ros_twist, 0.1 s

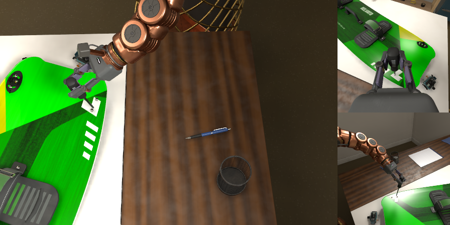R 757 300 225, 76 -37 -53, -38 -92 11, 26. Camera 953 839 1082, -32 -33 -89, -70 72 -1

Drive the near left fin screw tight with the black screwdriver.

twist: {linear: {x: 0.000, y: -0.001, z: 0.000}, angular: {x: 0.00, y: 0.00, z: 0.00}}
gripper: {position: 0.001}
